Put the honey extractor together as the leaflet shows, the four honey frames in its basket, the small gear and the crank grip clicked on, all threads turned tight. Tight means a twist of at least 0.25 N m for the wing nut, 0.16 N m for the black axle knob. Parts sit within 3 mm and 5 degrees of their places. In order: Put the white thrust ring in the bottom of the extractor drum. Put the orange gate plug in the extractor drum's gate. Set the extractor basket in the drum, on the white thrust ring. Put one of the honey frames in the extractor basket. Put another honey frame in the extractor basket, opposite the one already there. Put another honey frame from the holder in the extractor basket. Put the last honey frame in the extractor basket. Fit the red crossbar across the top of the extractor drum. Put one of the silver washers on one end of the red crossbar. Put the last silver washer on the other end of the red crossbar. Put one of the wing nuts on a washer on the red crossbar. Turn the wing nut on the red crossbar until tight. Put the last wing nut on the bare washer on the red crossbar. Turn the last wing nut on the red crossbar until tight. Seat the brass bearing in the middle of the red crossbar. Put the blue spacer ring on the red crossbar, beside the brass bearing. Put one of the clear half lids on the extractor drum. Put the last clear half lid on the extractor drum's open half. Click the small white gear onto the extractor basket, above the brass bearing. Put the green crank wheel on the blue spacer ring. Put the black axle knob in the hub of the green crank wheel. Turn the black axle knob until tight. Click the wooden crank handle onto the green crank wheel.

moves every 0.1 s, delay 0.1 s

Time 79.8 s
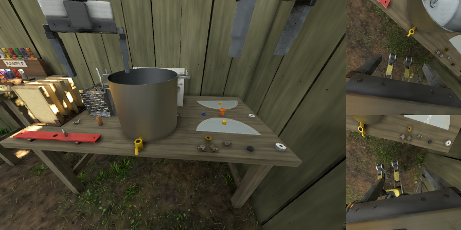C532 R541505311500600500594500535110e592475267 L456516324500600500594500535110e434479257 E480532

hold
B504500495
B514500481
B527499463
R501501502 L501501502 B539498448
R501501501 B546498439
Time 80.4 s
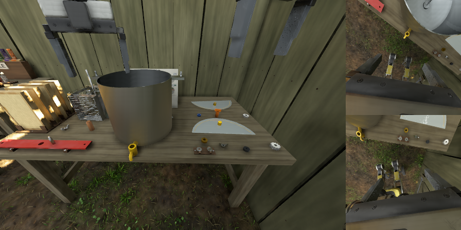C532 R541505311500600500594500535110e592475267 L456516324500600501594500535110e434479254 E480532

B547498437
B543497441
B534498452
B523499468
B510500488
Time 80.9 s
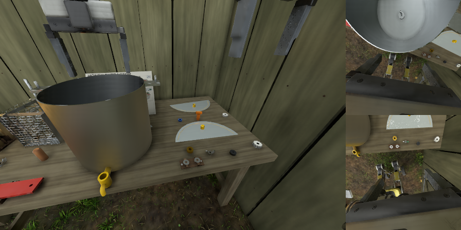C533 R541505311500600500594500535110e592475267 L456517324500600500594500535110e434479255 E480532

R499499499 L499499499 B510500507
B523500523
B539501534
R498502504 L497503503 B547502539
B544502536
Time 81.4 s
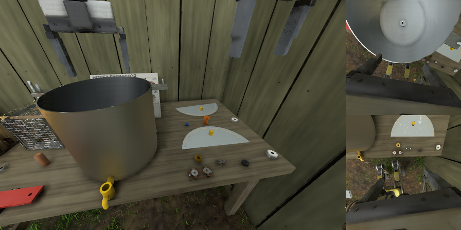C532 R541505311500600500594500535110e594475263 L456516324500600500594500535110e436479256 E480532

B532501527
B515500514
L503499498 B505500512
B506500524
L499500500 B511500540
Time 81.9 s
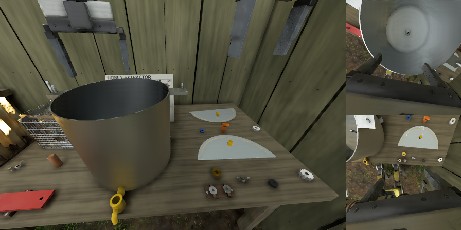C532 R541505311500600500594500535110e592475267 L456516324500600500594500535110e434479258 E480532

B514500546
B512501539
B507500521
hold
hold
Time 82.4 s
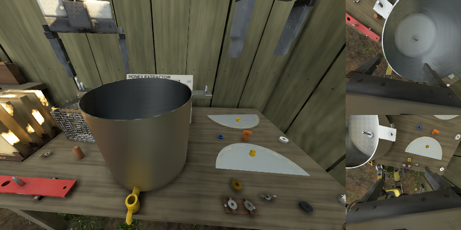C532 R541505311500600500594500535110e593475267 L456517324500600500594500535110e434478257 E480532

L501500500
hold
hold
R507507503500500500460e509508505
R516516507500501500460
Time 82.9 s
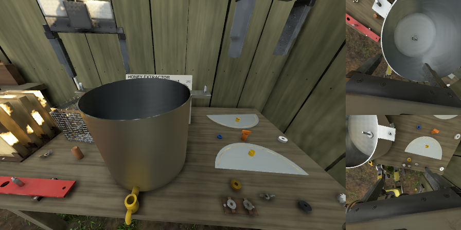C532 R541505312500600500594500535110e592475267 L456516324500600500594500535110e434479257 E480532

R530527512501505500460
R540535514502509501482
R546539514503513501500
R548540514504516501500e536543494
R548540514505520500500e529535485
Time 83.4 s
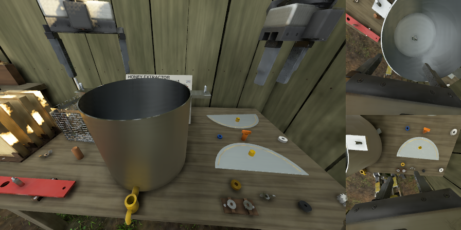C532 R560522318499600503598501520056e607489269 L456517324500600500594500535110e434479257 E480532

R548539514505523500500e523532482
R549539515505525499500e520533485
R549540518505528498500e515527486
R548541520504530498500e509515486
R547542521504532498500e503505491
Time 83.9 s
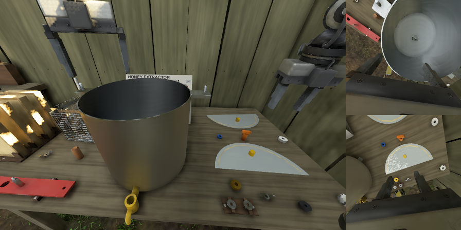C532 R585544327503599512597500475056e620508261 L456516324500600500594500535110e434479257 E480532

R546543524503534498500
R546542525503535498500
R546542526502535497500
R545541527502536497500
R546540528502538497500
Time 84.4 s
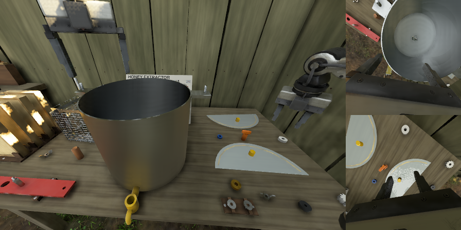C532 R609567340513598511565500424056e621512263 L456516324500600500594500535110e434479257 E480532

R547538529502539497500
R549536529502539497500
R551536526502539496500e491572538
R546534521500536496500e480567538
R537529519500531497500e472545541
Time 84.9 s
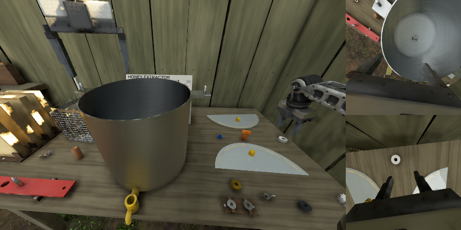C532 R634587355522597501501500400056e619536280 L456516324500600500594500535110e434478257 E480532

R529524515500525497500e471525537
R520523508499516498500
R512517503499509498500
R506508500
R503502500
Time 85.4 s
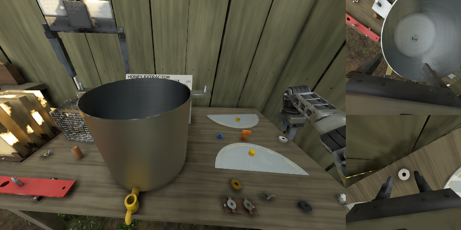C532 R644599360524597491469499405056e606550297 L456516324500600500594500535110e434479257 E480532

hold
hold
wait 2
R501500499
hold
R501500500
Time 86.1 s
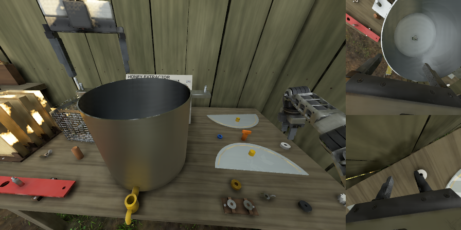C532 R645599360525597491468500405056e606550297 L456516324500600500594500535110e434479257 E480532

hold
hold
R499496497501498500500 L490502499
R497491494501496500500 L478506497500499500500
R496488493500496500500 L463510495500498500500e469503492
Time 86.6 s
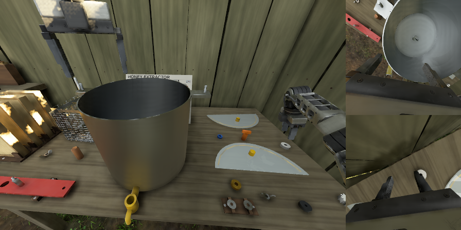C532 R645598359525597493470500404056e607550296 L453517324500600500594500535110e433479257 E480532

R496490494500496500500 L451513494500496500500
R497494497 L443517493500495500500
L442518491500494500500e459512487
L442521492500492500500e462514487
L442524493499491500500e465518489
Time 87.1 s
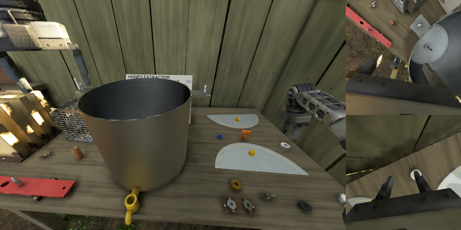C532 R643595357525597494475501403056e611548291 L426525320500600500590500543110e414482251 E480532

L445528495500490500500e467521492
L448533497500490500500e469525493
L451538498500489500500e473526495
L454542499500488500500e477526496
L457545499500488501500e478528497
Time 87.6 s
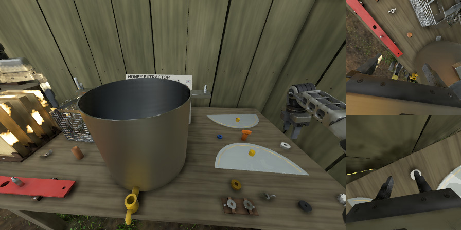C532 R643595357525597494475501403056e611548291 L397543318501600500580500560110e396494246 E480532

L459547498500488501500
L460548497500489500500e482530497
L461548496500490500500e484532497
L463547495500493500500e488528498
L465543495500495501500e493522500
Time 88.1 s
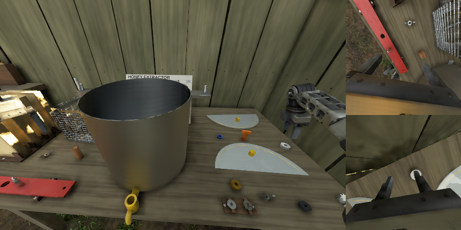C532 R643595357525597494475501403056e611548291 L375569316500600500566500575110e386510245 E480532

L472533497
L481522498
L491510499501500500500
hold
hold
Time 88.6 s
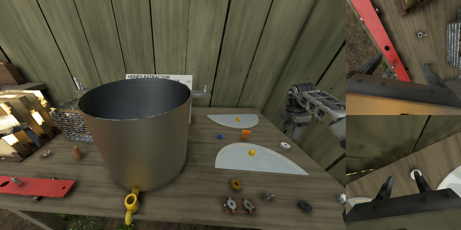C532 R643594357525597494475501403056e611548291 L364581315500600500564500577110e384518246 E480532

hold
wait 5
R499499500 L500499500
R499494500e499495501 L500495500e501494501
R500488500e498489502 L500488501e501487501
R500483500e499482501 L500482501e500481501
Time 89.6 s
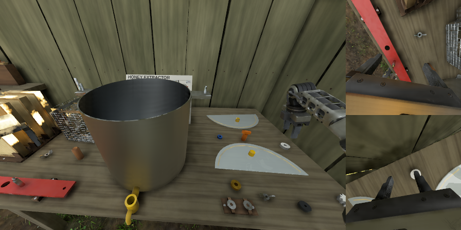C532 R643594357525597494475500403056e611549291 L365581315500600500564500577110e384519245 E480532

R500478500e500477501 L500478500e500478500
R500473500e500475501 L500473499e500476500
R500470500e500475501 L500470500e501475500
R500474500e500477501 L500474500e501477500
R500480500e500479501 L500480500e500479500
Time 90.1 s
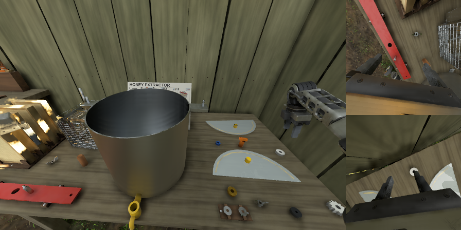C532 R643593357525597494475501403056e611549291 L364579315500600501564500577110e384519246 E480532

R500481500e499479501 L500482500e500480500
R500478500e499477501 L500479500e500478500
R500478500e500477501 L500478500e500477500
R500478500e500477501 L500477500e500477500
R500478500e500477501 L500477500e500477500
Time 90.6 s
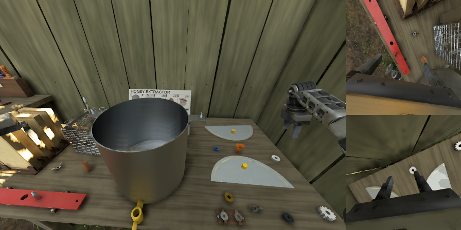C532 R643593357525597494475500403056e611549292 L364580315500600500564500577110e384519246 E480532

R500477500e500477501 L500477500e500477500
R500477500e500477500 L500477500e500477500
R500478500e500477500 L500478500e500477500
R500480500e500478500 L500480500e500478500
R500485499e500481500 L500485500e500481500
